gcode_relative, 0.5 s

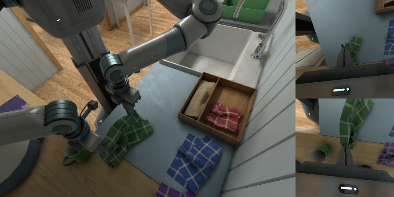R 518 -183 109, 0 1 -100, 92 39 1, 4. L 445 -6 112, 1 -1 -100, 92 39 0, 2. Base. Camera 802 -78 669, -54 25 -81, 55 83 -11

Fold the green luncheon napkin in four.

T1 G91 G1 X-35.0 Y38.6 Z65.2 A0.0 B0.0 C0.0 S3.6
T2 G91 G1 X-39.8 Y51.8 Z64.5 A0.0 B0.0 C0.0 S0.0
